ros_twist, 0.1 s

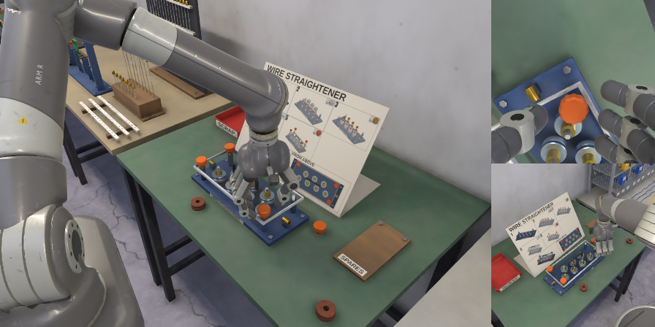R 504 159 108, 0 0 -100, -93 36 0, 48, tips 0 -37 176, 30 34 178, 0 35 179, -30 34 178. Base. Camera 161 -420 725, 37 71 -60, 88 -48 -4

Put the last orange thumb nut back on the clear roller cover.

twist: {linear: {x: 0.028, y: -0.015, z: 0.052}, angular: {x: 0.00, y: 0.00, z: 2.03}}
gripper: {position: 0.049}
thumb: {thumb_x: 0.000, thumb_y: 0.000, thumb_z: 0.000}
index: {index_x: 0.000, index_y: 0.000, index_z: 0.000}
middle: {middle_x: 0.000, middle_y: 0.000, middle_z: 0.000}
ring: {ring_x: 0.000, ring_y: 0.000, ring_z: 0.000}
cmd_vel: {linear: {x: 0.000, y: 0.000}, angular: {z: 0.00}}
